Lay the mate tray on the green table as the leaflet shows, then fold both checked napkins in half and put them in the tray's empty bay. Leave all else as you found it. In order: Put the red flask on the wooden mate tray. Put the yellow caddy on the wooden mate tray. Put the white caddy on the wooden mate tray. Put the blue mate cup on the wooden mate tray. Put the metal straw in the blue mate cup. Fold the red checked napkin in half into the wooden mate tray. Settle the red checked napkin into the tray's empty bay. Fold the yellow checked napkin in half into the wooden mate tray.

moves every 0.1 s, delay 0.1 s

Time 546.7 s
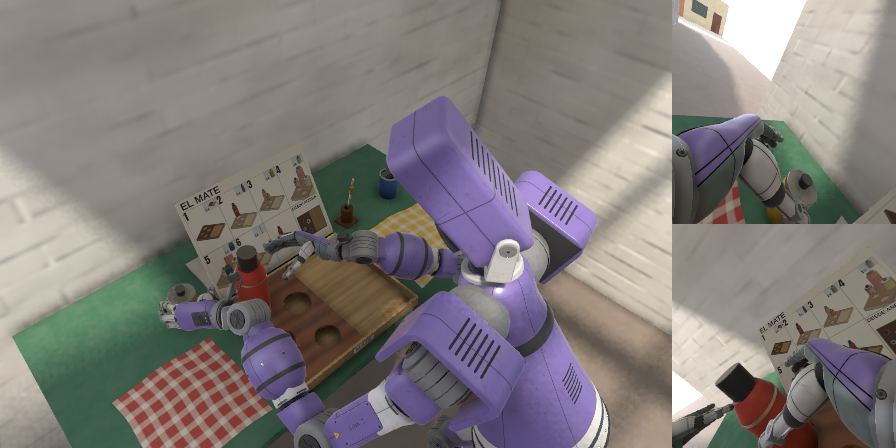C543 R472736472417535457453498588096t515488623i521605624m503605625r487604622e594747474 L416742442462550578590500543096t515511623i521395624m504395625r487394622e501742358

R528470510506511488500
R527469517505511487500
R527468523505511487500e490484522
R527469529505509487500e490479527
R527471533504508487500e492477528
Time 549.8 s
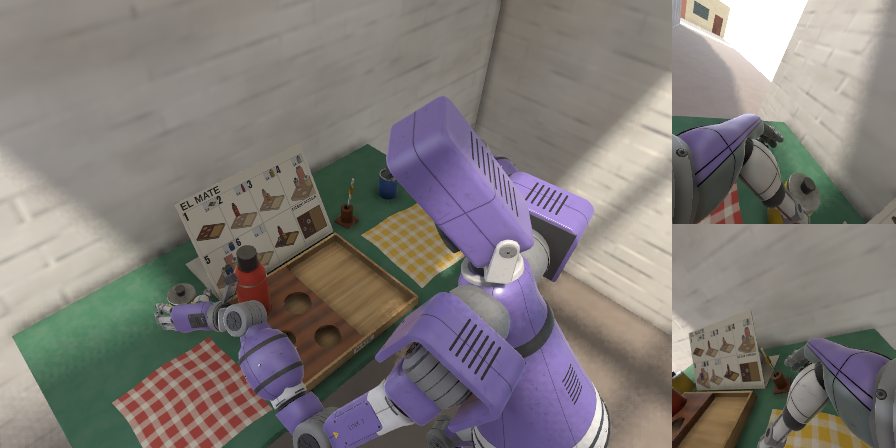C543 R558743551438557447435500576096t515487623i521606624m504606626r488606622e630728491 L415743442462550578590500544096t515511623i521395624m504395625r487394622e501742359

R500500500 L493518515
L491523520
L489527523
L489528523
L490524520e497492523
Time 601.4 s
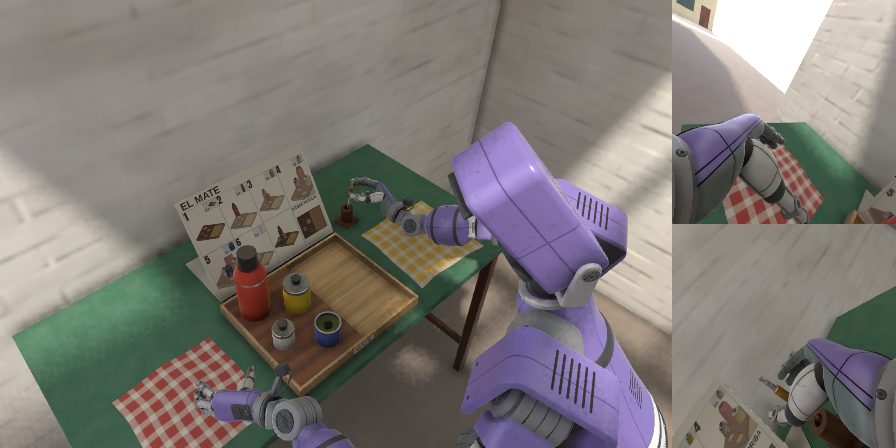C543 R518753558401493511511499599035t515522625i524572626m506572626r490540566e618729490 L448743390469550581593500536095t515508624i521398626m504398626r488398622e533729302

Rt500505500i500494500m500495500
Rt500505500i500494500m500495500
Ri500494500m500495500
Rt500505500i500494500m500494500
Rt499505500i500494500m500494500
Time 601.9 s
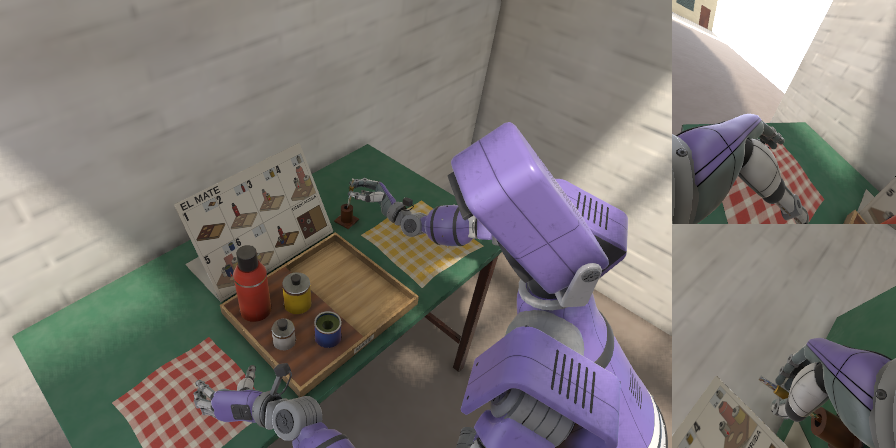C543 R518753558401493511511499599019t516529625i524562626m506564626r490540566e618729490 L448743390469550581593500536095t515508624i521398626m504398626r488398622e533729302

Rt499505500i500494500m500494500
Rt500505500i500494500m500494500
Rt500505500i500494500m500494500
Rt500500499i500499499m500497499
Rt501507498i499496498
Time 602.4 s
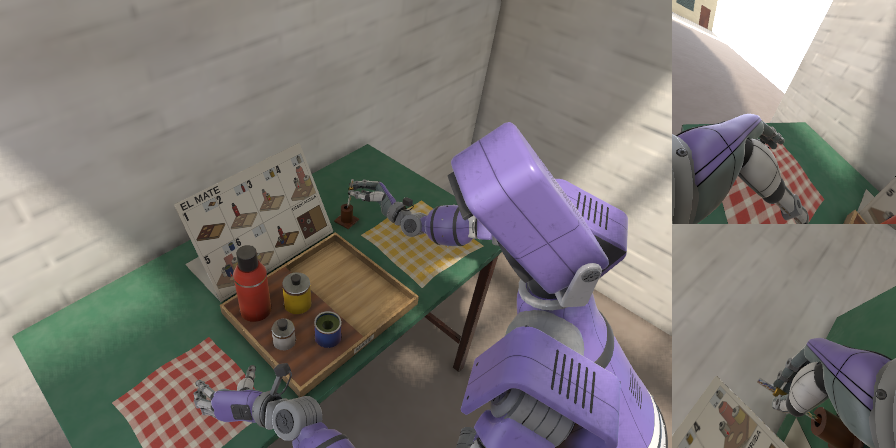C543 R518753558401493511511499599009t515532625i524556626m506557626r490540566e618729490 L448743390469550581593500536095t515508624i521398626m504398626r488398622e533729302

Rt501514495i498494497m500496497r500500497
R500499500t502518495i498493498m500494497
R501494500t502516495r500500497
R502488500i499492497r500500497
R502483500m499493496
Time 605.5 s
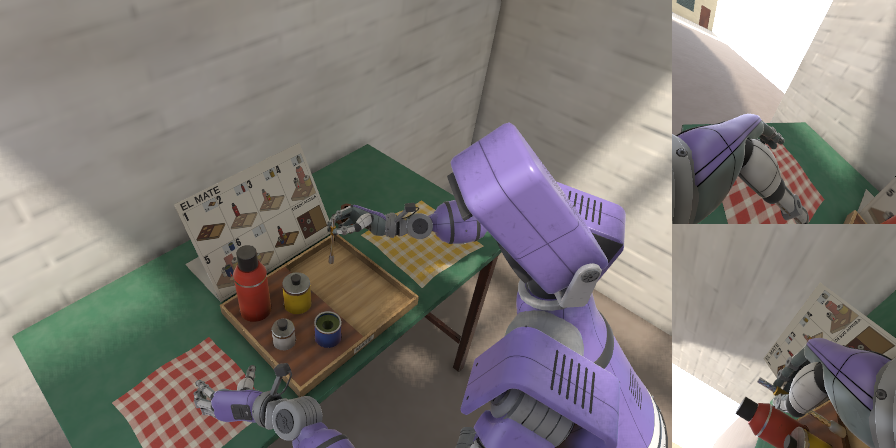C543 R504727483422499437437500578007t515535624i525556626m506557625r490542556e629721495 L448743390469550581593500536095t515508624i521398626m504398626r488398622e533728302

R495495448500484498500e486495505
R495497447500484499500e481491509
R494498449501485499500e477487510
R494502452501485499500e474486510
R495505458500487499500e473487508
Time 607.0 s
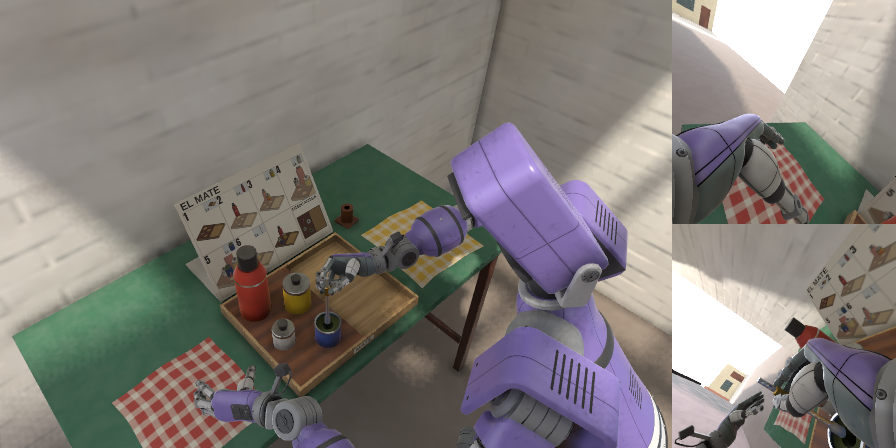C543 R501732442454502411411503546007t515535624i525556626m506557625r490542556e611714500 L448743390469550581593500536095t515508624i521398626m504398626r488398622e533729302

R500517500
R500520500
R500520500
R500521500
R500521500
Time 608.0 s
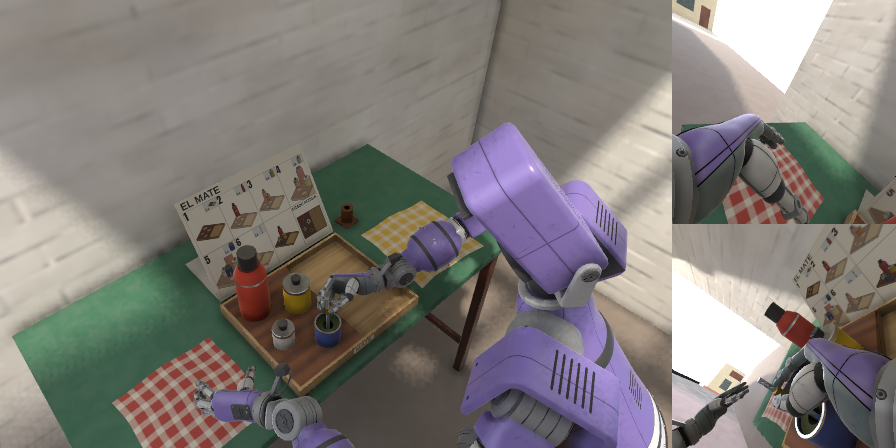C543 R501749442454502411411504546007t515535624i524557626m507557625r490543556e607718497 L448743390469550581593500536095t515508624i521398626m504398626r488398622e533729302

hold
hold
hold
R499499500
hold
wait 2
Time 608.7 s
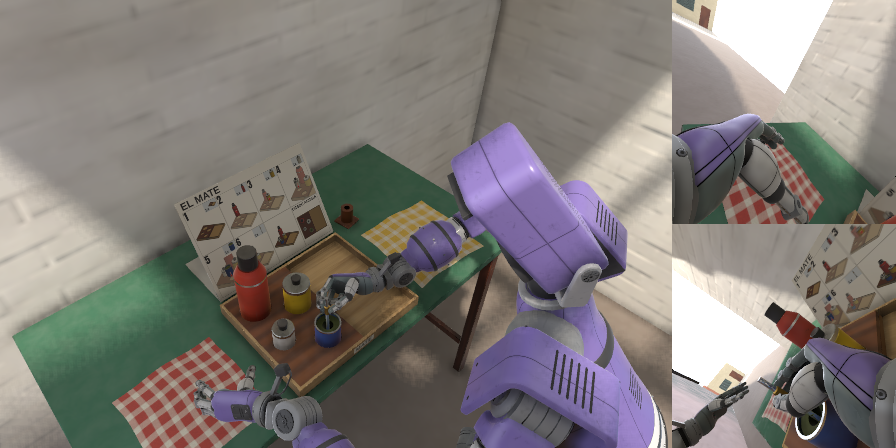C543 R500749442454503411411504546007t515535624i523557626m507557626r490543556e606718497 L448743390469550581593500536095t515508624i521398626m504398626r488398622e533729302

Rt501507498i499495498m499497498 L504501503499502501500t500494500i500504500m500505500r500505500
R501500500t499500500i500499500m500499500 L508502507498505503500t500488500i500510500m500511500r500510500
R503500504t500499500i500501500m500501500 L513503511496509504500t500495501i500505501m501500500r500505500
R505500510t500499500i500502500m500502500 L517504515494511506500t500492501i500503500m500502500r500504500
R508500517t501499500i500503500m500503500 L521504518493513507500t500499500i500500499m500502500
R510499521t501498500i500503500m500503500 L523504519493514507500t500500499r500504500
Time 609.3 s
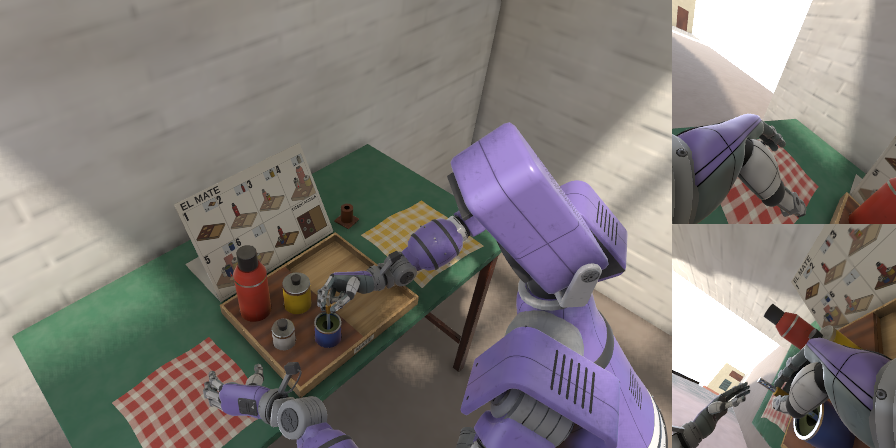C543 R502749445454503411411503546011t514532625i523558626m506559626r490543556e608716499 L455745396476554581597509523078t515498625i521406626m504403626r488406622e533728301

R506494525503503499500t500492500i500509500m500508500r500499504 L523503518492514508500t500500499i500502499m500505500
R499489529505507497500t500489500i500512500m500512500r500499505 L524503517492514508500t500495500i500504500m500502499
R489481528507510495500t500492500r500499505 L524502516492514508500t501481500i500511501m500506500
R481475525509511494500r500499505e509500500 L523502515492514507500t500497500i500503500m500501500e492488496
R482476519508508495500i500502499r500499505e508510495 L520501512493511506500t500505499i500498500
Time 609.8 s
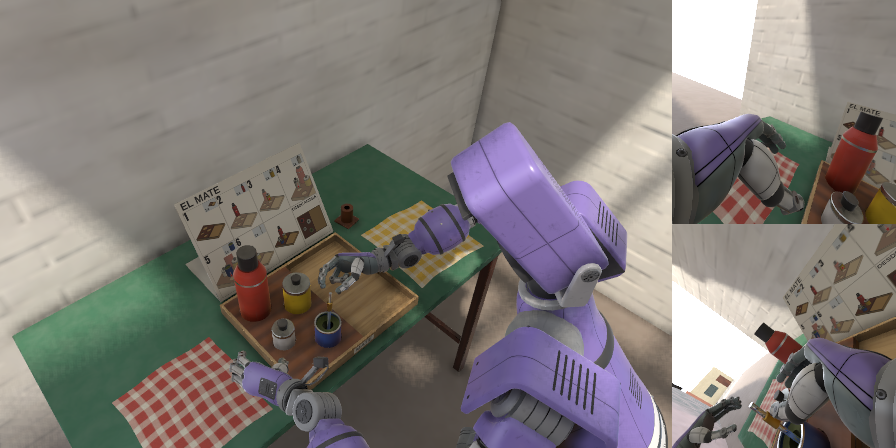C543 R500743460445512417417504556034t515522625i523571626m507572626r490542561e614712501 L468747405488563577597525495060t515488625i521414626m504411625r488409622e531725300

R488480513506504496500i500500499m500500499r500499504 L515501507495508504500
R491484513504504497500 L513501506496507504500
R492484515504505497500 L511500506496506504500t500502500
R490478520507504496500 L515500508495508505500
R487469528509504494500 L522500510493512506500
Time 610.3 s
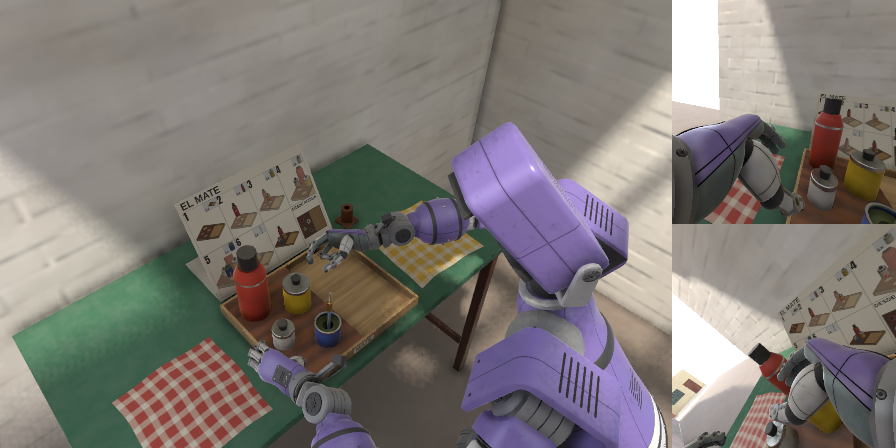C543 R494734468439525425423504563035t515522625i523572625m507572625r490541566e616720497 L476748410493570571592532478072t515497624i521410626m504410625r488409622e529722300

R488464534511502492500 L526501510492514507500
R493465535513500491500 L526501509492514508500
R499469534513498491500 L527500508492514509500
R504476531512496492500 L528500508492514508500
R506484525509495494500 L527500506493514508500
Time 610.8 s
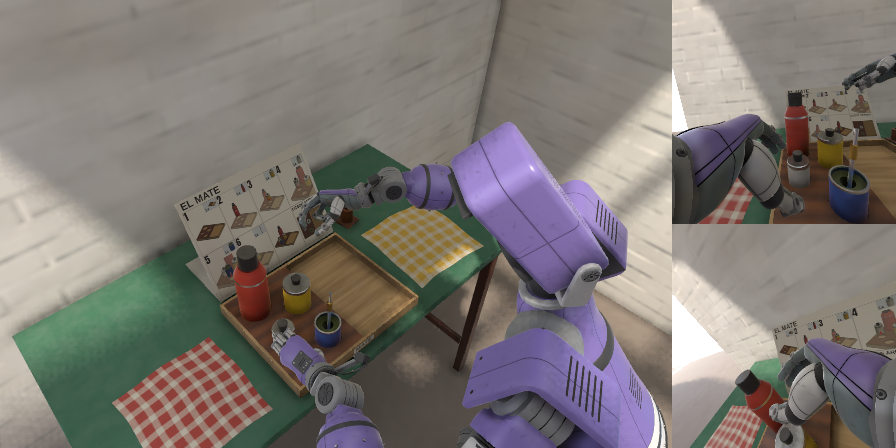C543 R491717485445549433423501564035t515522625i523572625m507572625r490541566e610706503 L490748414499579561578539451072t515497624i521410626m504410625r488409622e526717299

R505488520506497496500 L526500505493515508500
R503493512503498498500 L525500504493515507500
R501497505 L525501503493515507500
L524501502494515507500
L522501502494516507500e488482503
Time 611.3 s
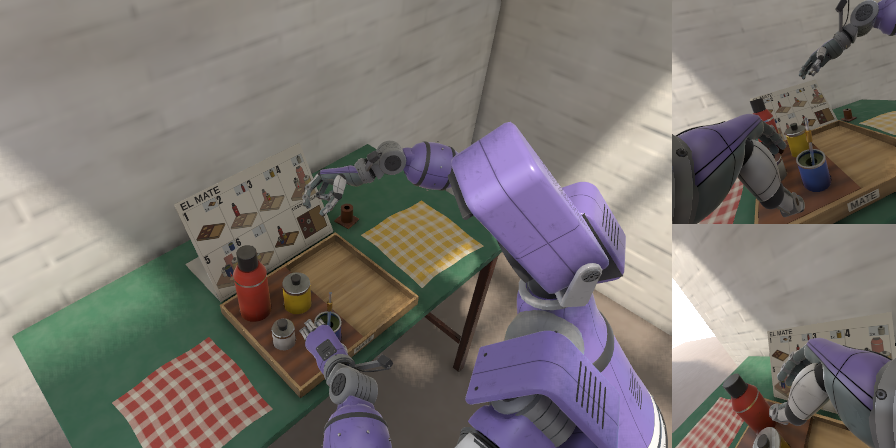C543 R493713493451557435420500560035t515522625i523572625m507572625r490541566e609703504 L505749416502586550555541427072t515497624i521410626m504410625r488409622e522712299

L521502502494517506500
L520503501494516505500
L519503501494516505500
L518503501494517505500
L516504501495517505500
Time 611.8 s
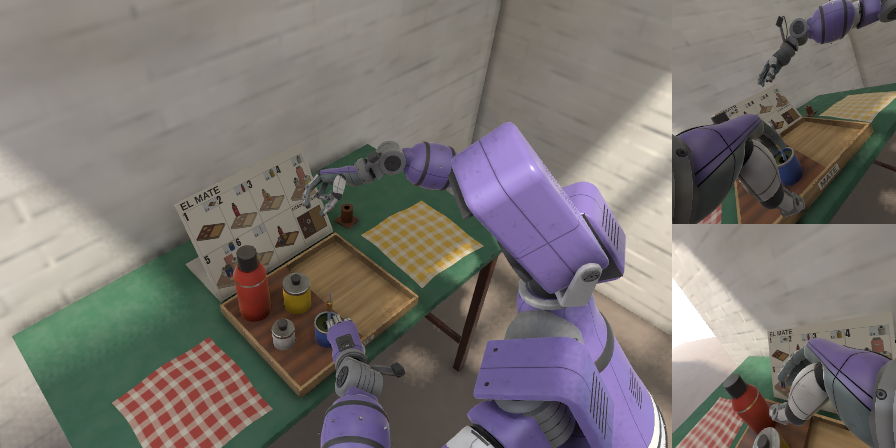C543 R493713493450557435420500560035t515522625i523572625m507572625r490541566e609703504 L516750417505592539526537411072t515497624i521410626m504410625r488409622e515702303

L514505500495517504500
L513506501495517504500
L513507502494517504500
L512508503494517504500
L510508504494517504500e484474527
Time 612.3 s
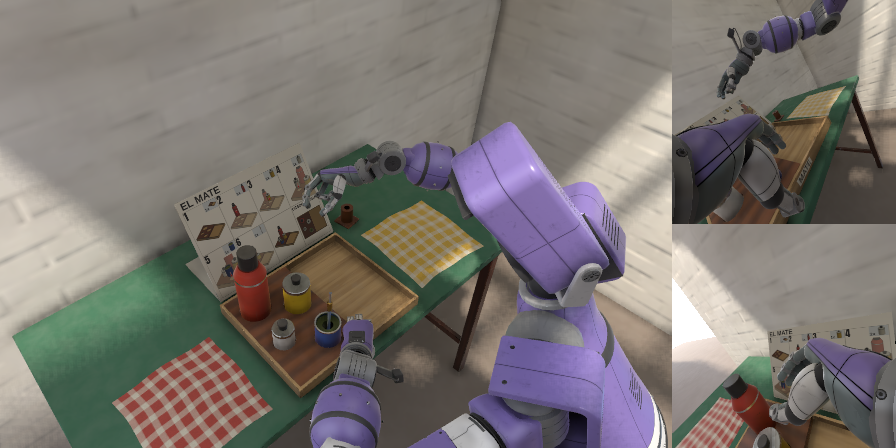C543 R493713493450557435420500560035t515522625i523572625m507572625r490541566e609703504 L523754417508596528494528404072t515497624i521410626m504410625r488409622e507691311

L510509504494517504500e485473530
L508510504494516504500
L508511506494516504500
L509512507494517503500
L509512509494517504500
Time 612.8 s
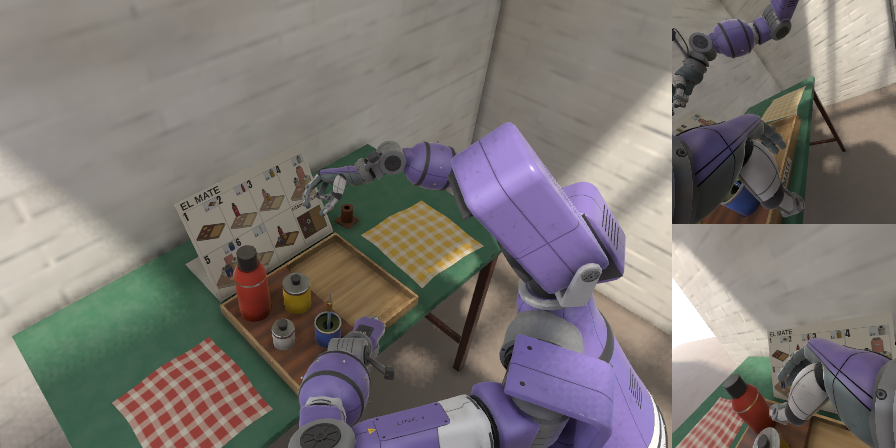C543 R493713493450557435420500560035t515522625i523572625m507572625r490541566e609703504 L528760419507599514463516409072t515497624i521410626m504410625r488409622e502684327

L509513510494517504500
L511514512495515504500
L513515513495514504500e498504534
L514513512496512504500
L514510511497508503500
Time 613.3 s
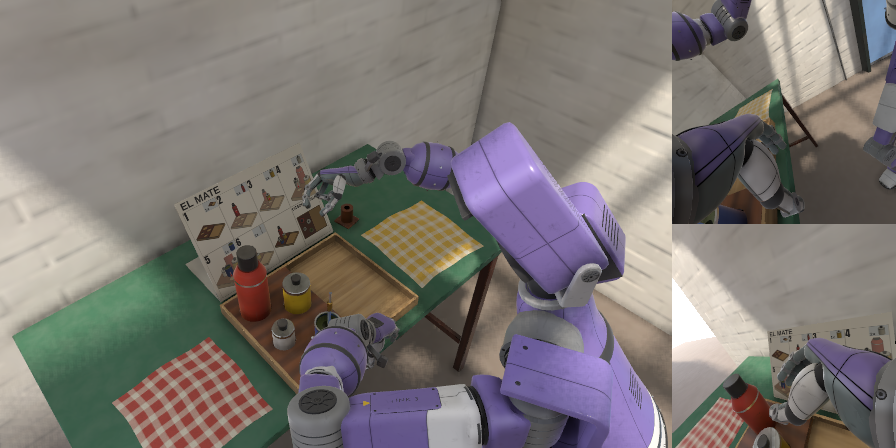C543 R493713493450557435420500560035t515522625i523572625m507572625r490541566e609703504 L534767425503600502437503423072t515497624i521410626m504410625r488409622e500687343

L511506507499504502500
hold
L501500500500500500500
hold
hold
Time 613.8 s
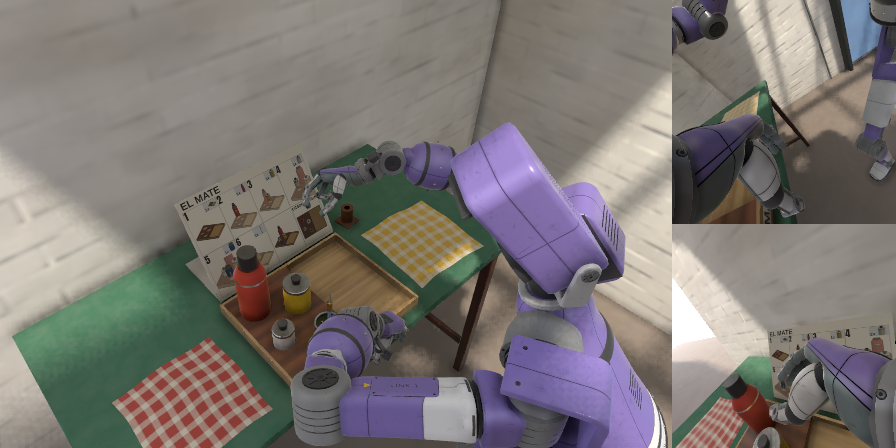C543 R493713493450557435420500560035t515522625i523572625m507572625r490541566e609703504 L537769427500600501432501426072t515497624i521410626m504410625r488409622e501688348

R500495500e499501497 L499496501e503512492
R500484500501500501500e497500493 L499487501500500501500e510526482
R500474500e495497489 L498478500501500502500e518528478
R500474500e494494486 L498476500e523523482
R500482500500500500500e494493485 L500481500500500500500e526517489
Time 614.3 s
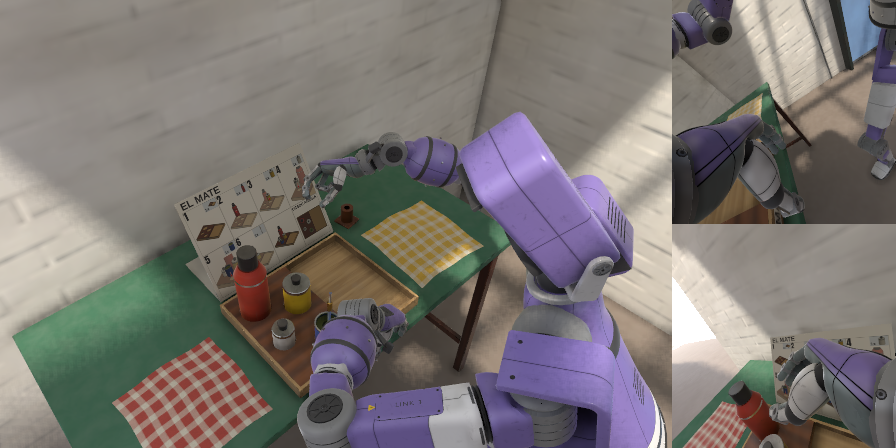C543 R493703493450557435420498560035t515522625i523572625m507572625r490541566e607702500 L537761427498600501432500426072t515497624i521410626m504410625r488409622e507698340

Re495497485 L502490499499500499500e527519493
R499504500499500498500e495505488 L503500499499500498500e521523496
R499508499e496508494 Le510517498
hold
L500498501
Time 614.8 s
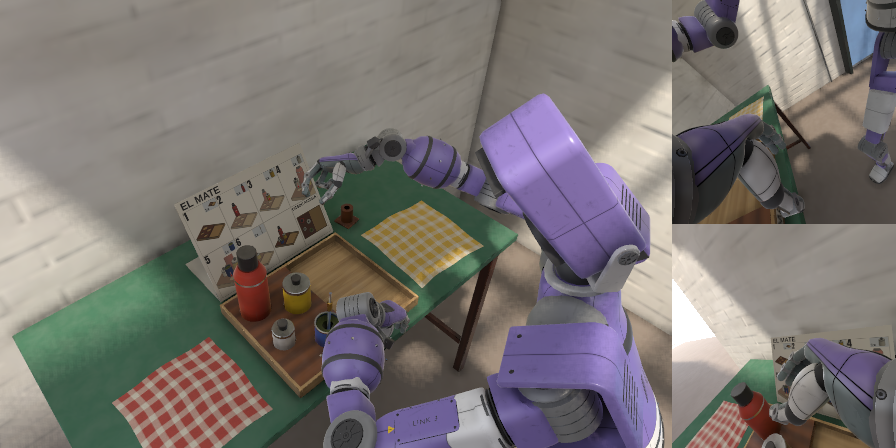C543 R492703493451557435420500560035t515522625i523572625m507572625r490541566e605703496 L537759427501600500433501426072t515497624i521410626m504410625r488409622e516706338

hold
B499501501
B493505508
B484512519
B478516526
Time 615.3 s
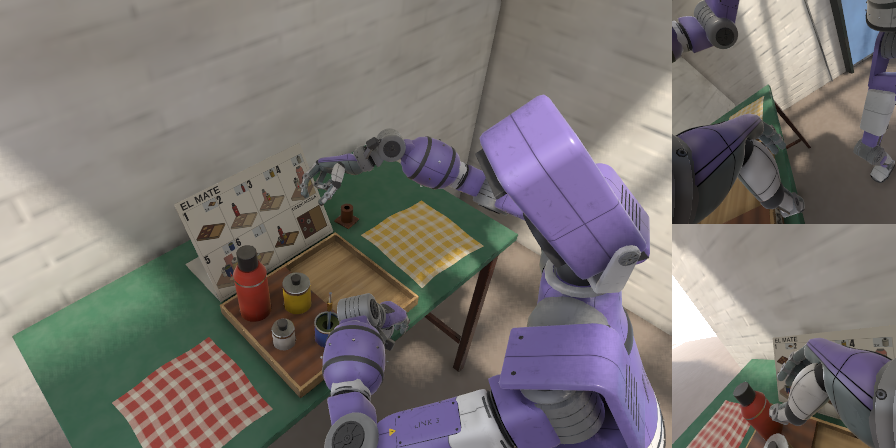C543 R491704488453557433419501558035t515522625i523572625m507572625r490541566e604703492 L538759423501600500434500425072t515497624i521410626m504410625r488409622e519706332

B481514522
hold
L498501504 B502504502
B510506500
B516512501
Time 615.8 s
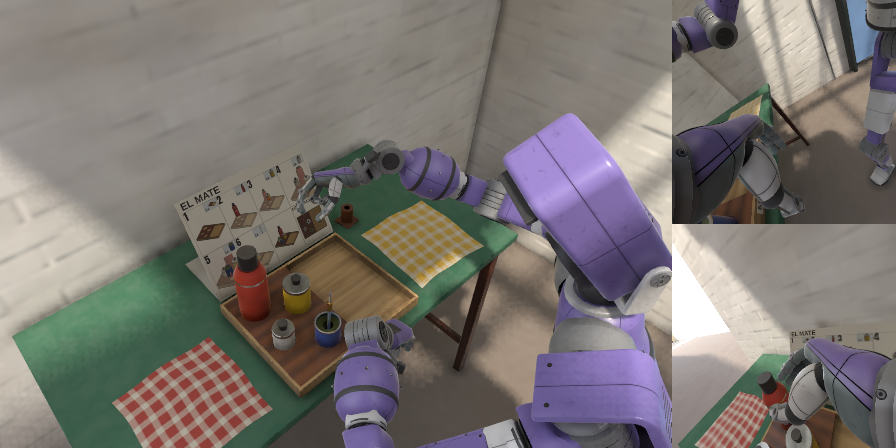C543 R489703477455557431417500555035t515522625i523572625m507572625r490541566e601703486 L538759414500600500437500422072t515497624i521410626m504410625r488409622e522706323

B522517501
B527522502
B531526503
B535530503
R499500499 B538532503
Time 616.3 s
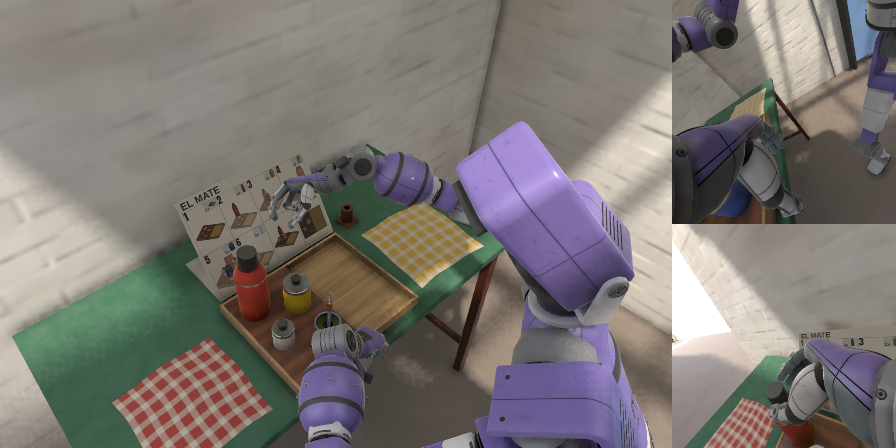C543 R470703468456557431416500554035t515522625i523572625m507572625r490541566e582703479 L519759406500600500438500421072t515497624i521410626m504410625r488409622e504706315

B541535503
B543537504
B544537504
B545537504
B544537503
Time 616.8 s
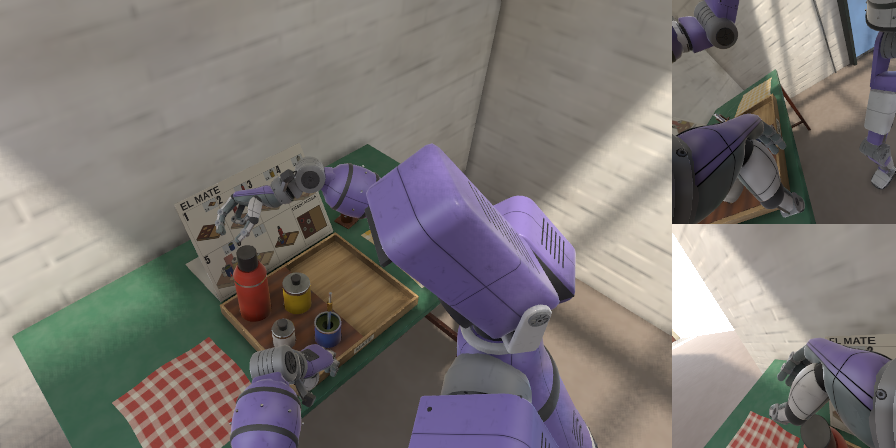C543 R440703456457557431415500553035t515522625i523572625m507572625r490541566e552703468 L490759394500600500439501421072t515497624i521410626m504410625r488409622e476706303

B542536503
B540534503
B537531503
B534528503
B530525503
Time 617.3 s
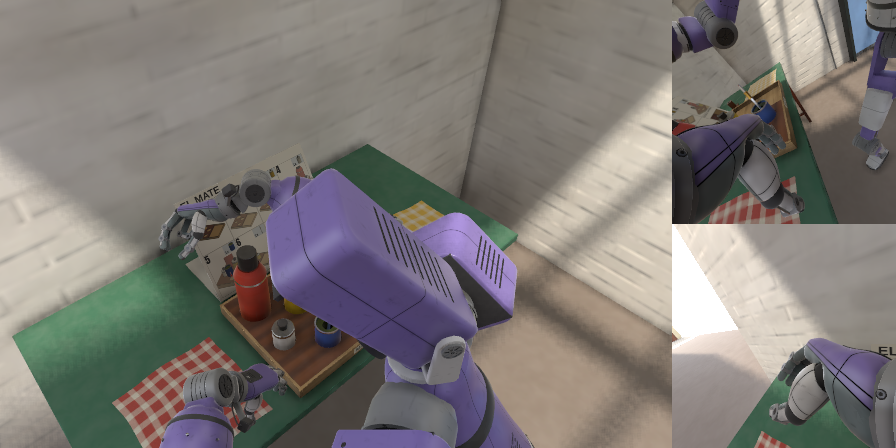C543 R413703444457557430415500552035t515522625i523572625m507572625r490541566e525703458 L464759383500600500440501420072t515497624i521410626m504410625r488409622e451706292

B525521502
B520517501
B514512501
B508507501
hold
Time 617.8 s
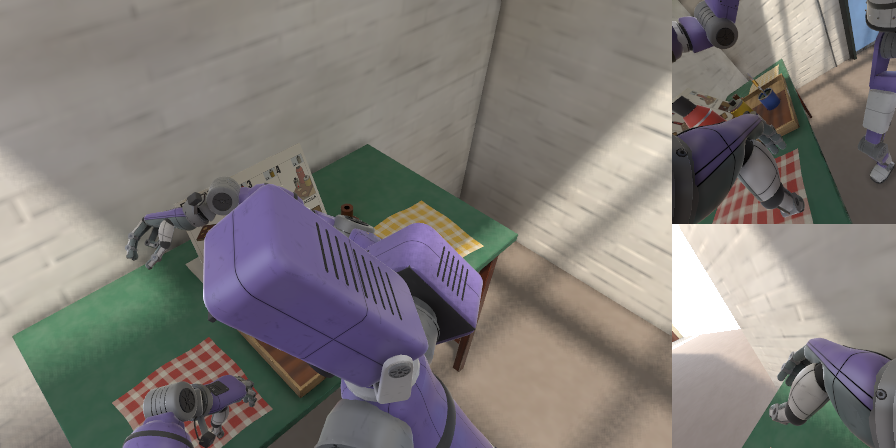C543 R400703438458557430414500552035t515522625i523572625m507572625r490541566e512703453 L452759377501600500441501420072t515497624i521410626m504410625r488409622e440706287

hold
hold
hold
hold
hold
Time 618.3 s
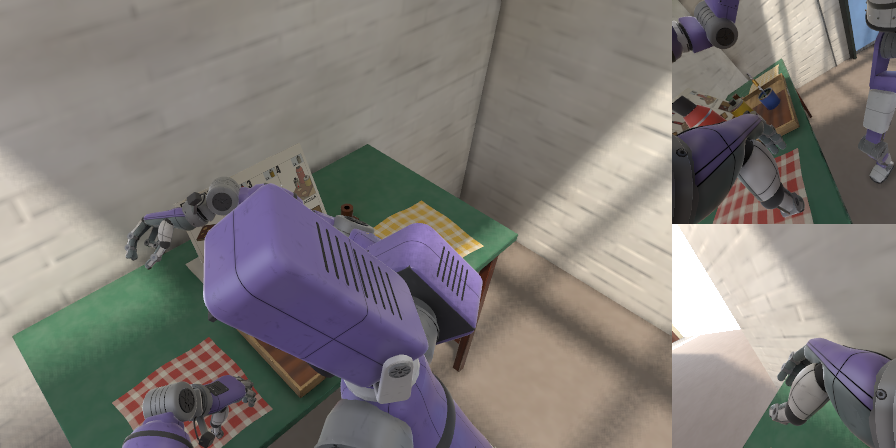C543 R401703438458557430414500552035t515522625i523572625m507572625r490541566e512703453 L452759378500600500441500420072t515497624i521410626m504410625r488409622e440706287

hold
hold
Rt500498500i500504501m500501500
Rt500489502i500513503m500508502r500498510
Rt500477501i499525501m499520502r499507535
Rt500472499i498526499m498527501r498533552
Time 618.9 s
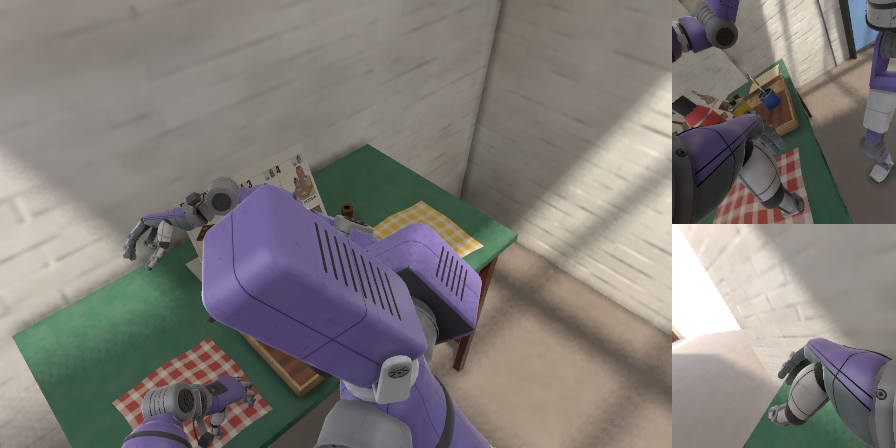C543 R401703438458557430414500552058t515511626i523586628m506581627r490538580e512703453 L452759378500600500441500420072t515497624i521410626m504410625r488409622e440706287

Rt500477496i498518497m498525498r498560543
Rt500487497i499510497r499554520
Rm499507499r499535502
Rr500515498
hold
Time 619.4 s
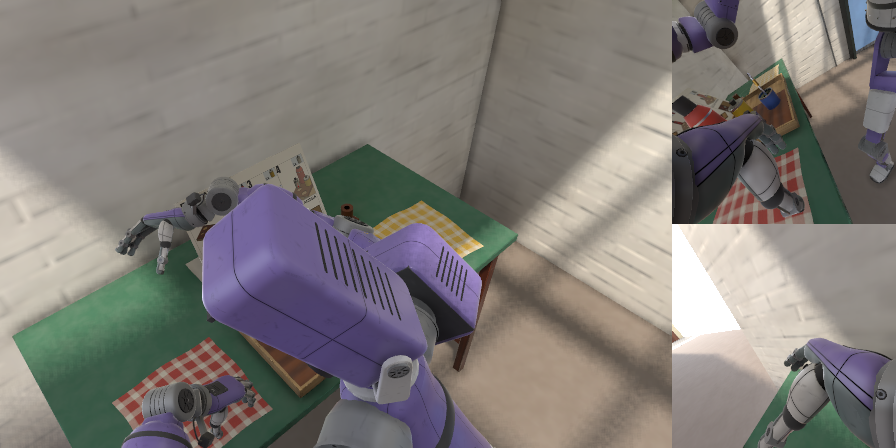C543 R401703438458557430414500552096t515488623i522605624m504606625r488604622e512703453 L452759378500600500441500420072t515497624i521410626m504410625r488409622e440706287

hold
Rr500501500
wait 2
R499500500t500503501i499499501m500499500r500499500 L499501500
R494502500502498500500t500511502i499489502m500494500r500493500 L495506501
R488504500503495500500t500515501i500485501m500488500r500488500 L489514502
R481508498505491501500m500488500r500488500 L482525502
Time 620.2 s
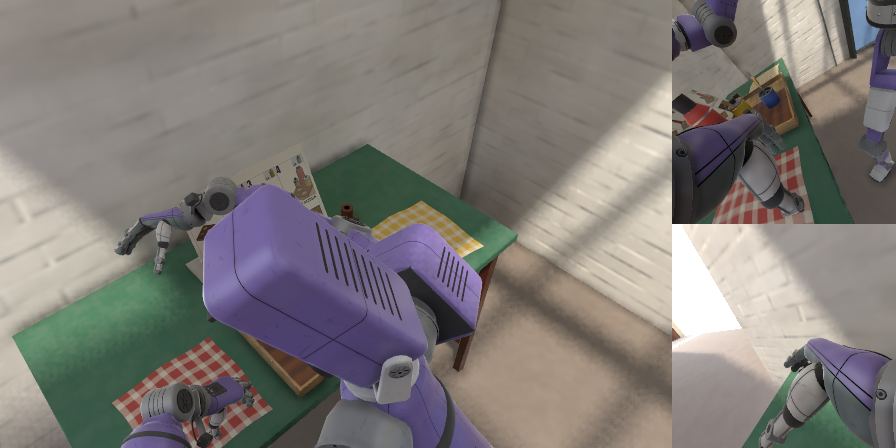C543 R398704438460559430413499549085t515498625i521595626m504600625r488600621e509702452 L450762378500600500440500420072t515497624i521410626m504410625r488409622e440707288

R477513496508488501500t500502500i500497500m500490500r500495500 L477532502500499500500
R477520492510486501500t500501500i500499500m500495500r500495500 L477529503
R479526489511486502500 L479519504
R483531486511486502500 L484503505500502501500
R486534485512486501500 L490491504
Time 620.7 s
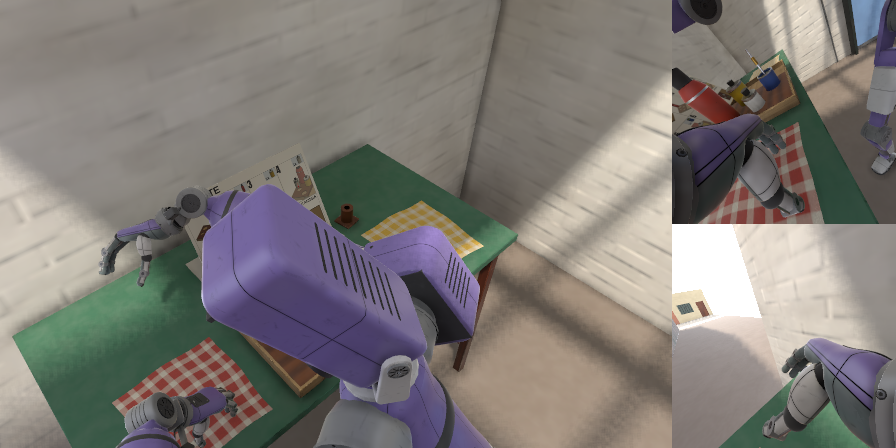C543 R388716433476570433403490524073t515503625i521590625m504591625r488591621e493701444 L439773380501600500440500420072t515497624i521410626m504410625r488409622e442710294

R489535485512486501500 L495490503
R491538483512486501500
R493539483513487501500
R495539483513487501500
R498539482513487501500
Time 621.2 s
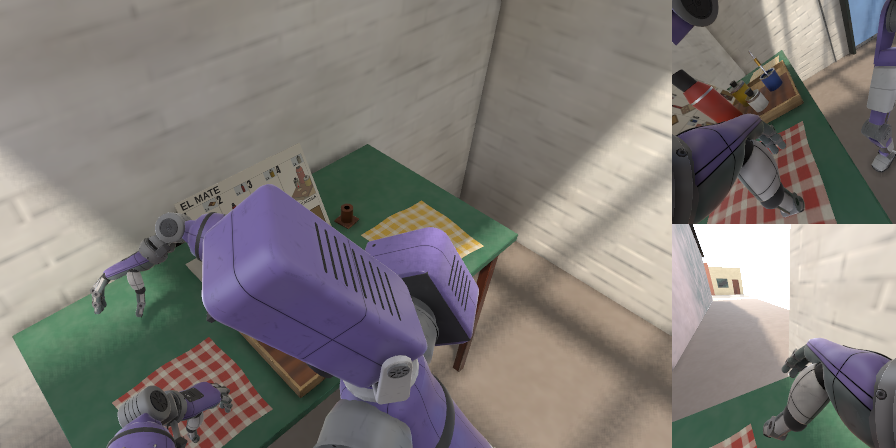C543 R384737425491584446401486495072t515503625i521590625m504591625r488591621e483701433 L438771380500600500440500420072t515497624i521410626m504410625r488409622e441709294

R500539483513487502500
R503538484514487502500
R505537484514488501500
R508536485514488501500
R511534487514488501500
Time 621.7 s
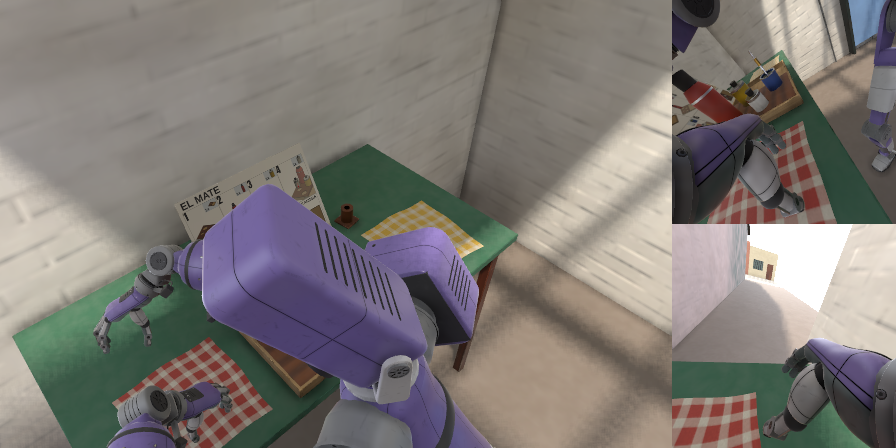C543 R386758417499594467406488469072t515503625i521590625m504591625r488591621e479704426 L438771380500600500440500420072t515497624i521410626m504410625r488409622e441709294

R514530490515489502500
R517526493515490502500
R522520497514490501500e521513514
R525512502513491501500e524509519
R523505506510493501500
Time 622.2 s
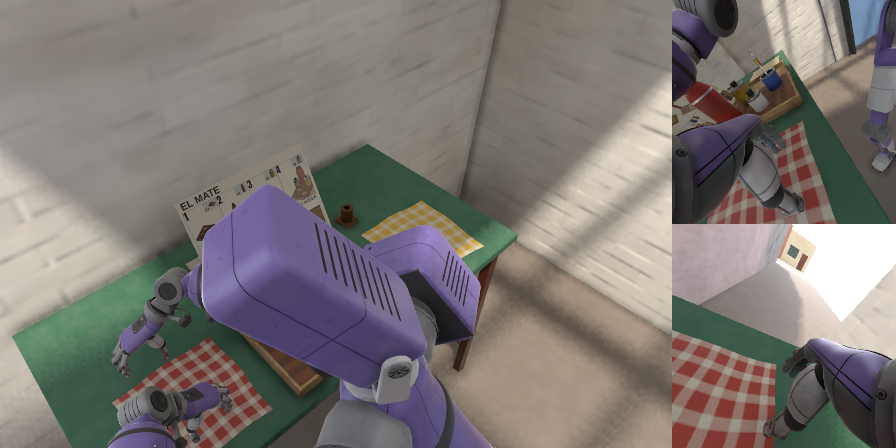C543 R396770415500600493414497449072t515503625i521590625m504591625r488591621e488712430 L438771380500600500440500420072t515497624i521410626m504410625r488409622e441709294

R518501507507496500500
R509501504503498500500
hold
R500500500
hold
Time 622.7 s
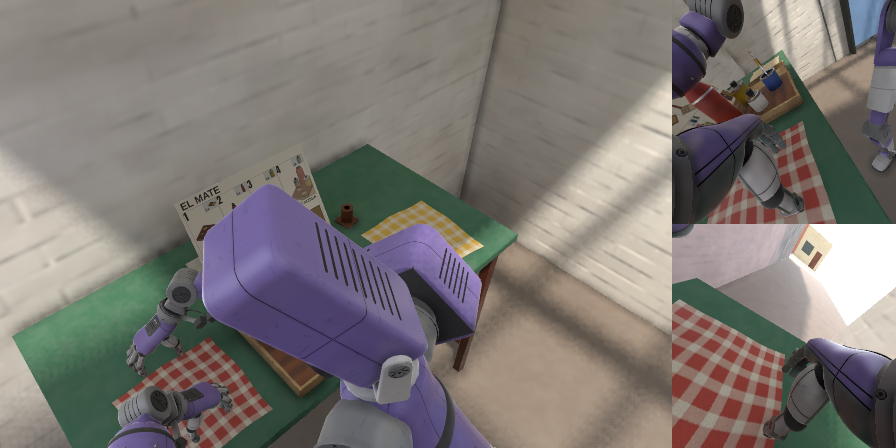C543 R401771417499600500416499446072t515503625i521590625m504591625r488591621e493713434 L438771380500600500440500420072t515497624i521410626m504410625r488409622e441709294

R500500500 L500501500
R500505500 L500505500
R500511500 L500511500
R500517500 L500517499
R500520500 L500521499
R500519500 L500519500
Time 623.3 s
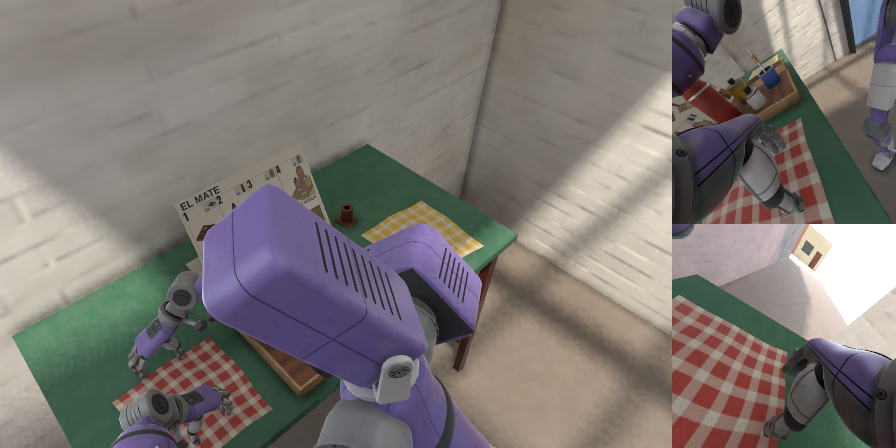C543 R401776417499600500416499446072t515503625i521590625m504591625r488591621e492714431 L438776380500600500440500420072t515497624i521410626m504410625r488409622e443712296

R500515500500501500500 L500515500501501500500
R500511500 L500511500
R500507500 L500507500500500500500
R500504500 L500504500
hold
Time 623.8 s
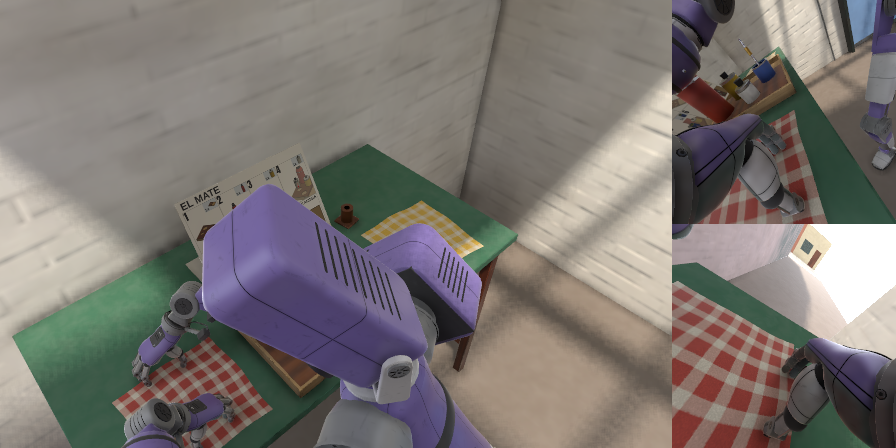C543 R401782417500600500416499446072t515503625i521590625m504591625r488591621e491716429 L438783380500600500439501421072t515497624i521410626m504410625r488409622e445714297

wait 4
Rm500499500
hold
hold
L500501500
L500502500
hold
R500501500
hold
hold
R501501500t500502500i500497500m500497500r500497500 Lt500496500i500502500m500503500r500502500
Rt500504500i500495500m500495500r500495500 L499501501t500494500i500504500m500505500r500504500
Ri500495500r500495500
Rt500504500i500495500m500495500r500495500 Lt500494500i500504500m500505500r500504500
